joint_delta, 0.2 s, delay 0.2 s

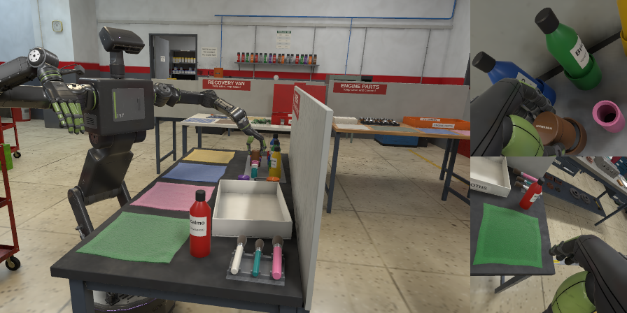R joints 66 95 -37 125 -91 81 -148, 369 -386 304, 0 0 -100, 100 0 0, 96, tips 15 -12 123, 21 106 124, 4 106 125, -13 107 122, -28 104 102. L joints 45 83 -57 104 46 -65 74, 454 509 79, 1 -1 -100, -74 -67 0, 37, tips 14 -20 124, 21 -71 125, 4 -72 125, -12 -66 122, -27 -83 109. Torso joints 443. Base. Camera 1360 -832 481, -59 76 -25, 78 62 4

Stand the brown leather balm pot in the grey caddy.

L484491492490481518514485t501485497i499509498m500508497r500500500 B500500500
